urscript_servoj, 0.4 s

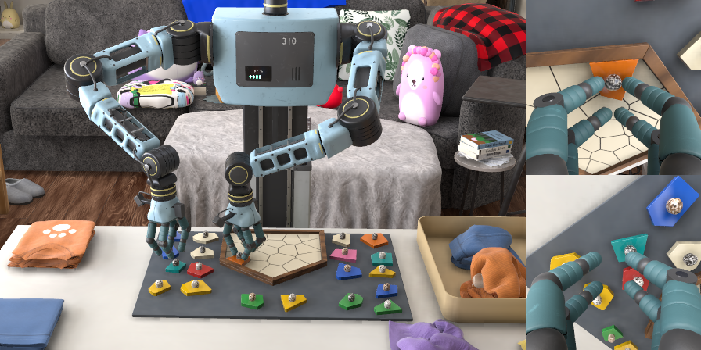R joints 73 61 -108 110 69 -59 -94, 401 -245 876, 4 6 -100, -86 51 0, 23, tips 19 -20 131, 19 20 131, -19 20 131, -19 -20 131. L joints 64 -1 -107 79 -111 74 -44, 338 -69 842, -4 5 -100, -67 -74 -1, 17, tips 19 16 131, 19 -17 131, -19 -9 128, -19 9 128. Torso joints 811. Base. Camera 2037 26 1755, -92 -3 -39, -3 100 0
servoj([1.2733, 1.0596, -1.8846, 1.9186, 1.2052, -1.0229, -1.6358]) # right
rq_move(201) # right
set_thumb([0.019, -0.020, 0.131]) # right
set_index([0.019, 0.020, 0.131]) # right
set_middle([-0.019, 0.020, 0.131]) # right
set_ring([-0.019, -0.020, 0.131]) # right
servoj([1.1204, -0.0234, -1.8666, 1.3851, -1.9457, 1.2903, -0.7704]) # left
rq_move(216) # left
set_thumb([0.019, 0.016, 0.131]) # left
set_index([0.019, -0.017, 0.131]) # left
set_middle([-0.019, -0.009, 0.128]) # left
set_ring([-0.019, 0.009, 0.128]) # left
set_torso([0.811])
set_base([0.000, 0.000, 0.0000])

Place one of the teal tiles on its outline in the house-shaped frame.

servoj([1.2733, 1.0535, -1.8884, 1.9312, 1.2015, -1.0252, -1.6744]) # right
set_index([0.019, 0.020, 0.132]) # right
set_middle([-0.019, 0.020, 0.132]) # right
set_ring([-0.019, -0.020, 0.132]) # right
servoj([1.1730, 0.0122, -1.8339, 1.4717, -1.9159, 1.3389, -0.7475]) # left
rq_move(199) # left
set_thumb([0.019, 0.021, 0.131]) # left
set_index([0.019, -0.020, 0.131]) # left
set_middle([-0.019, -0.019, 0.130]) # left
set_ring([-0.019, 0.019, 0.131]) # left
set_base([0.000, 0.000, 0.0002])
